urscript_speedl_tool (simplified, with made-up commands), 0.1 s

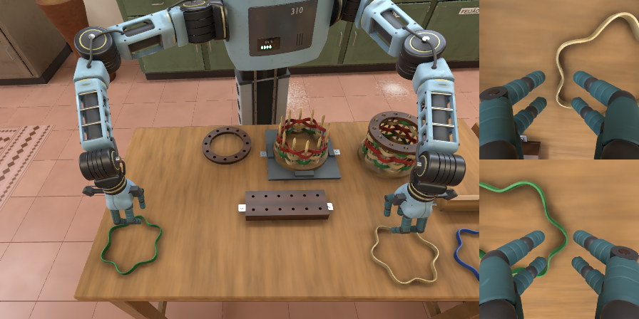R -337 692 403, 0 100 0, 1 0 100, 32, tips 19 -24 131, 19 24 131, -19 24 131, -19 -24 131. L 386 693 360, 0 100 0, 6 0 -100, 31, tips 19 24 131, 19 -24 131, -19 -24 131, -19 24 131. Base. Camera 742, -4 76 65, 100 5 0

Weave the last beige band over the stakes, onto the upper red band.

right: speedl(in_tool([0.000, 0.000, 0.000, 0.00, 0.00, 0.00]), a=5)
right: rq_move(182)
right: set_thumb([0.000, 0.000, 0.000])
right: set_index([0.000, 0.000, 0.000])
right: set_middle([0.000, 0.000, 0.000])
right: set_ring([0.000, 0.000, 0.000])
left: speedl(in_tool([-0.001, -0.001, 0.058, 0.00, 0.00, 0.00]), a=5)
left: rq_move(198)
left: set_thumb([0.000, -0.050, 0.000])
left: set_index([0.000, 0.048, 0.000])
left: set_middle([0.000, 0.059, 0.000])
left: set_ring([0.000, -0.059, 0.000])
set_base([0.000, 0.000, 0.00])
